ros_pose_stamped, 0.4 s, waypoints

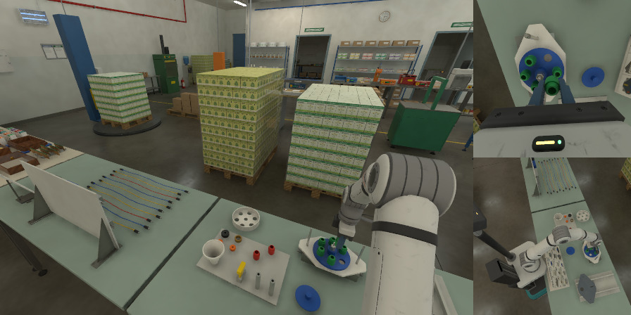R 602 -153 173, 0 0 -100, -96 29 0, 28. Base. Camera 13 164 838, 87 14 -48, 15 -99 0
pose: {position: {x: 0.6017, y: -0.1533, z: 0.1731}, orientation: {x: 0.597, y: -0.802, z: -0.001, w: 0.002}}
gripper: {position: 0.0283}
base: {forward: 0.0000, left: 0.0000, turn_left: 0.000}

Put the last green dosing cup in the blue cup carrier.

pose: {position: {x: 0.6019, y: -0.1887, z: 0.1150}, orientation: {x: 0.597, y: -0.802, z: -0.002, w: 0.003}}
gripper: {position: 0.0003}
base: {forward: -0.0001, left: 0.0000, turn_left: 0.000}
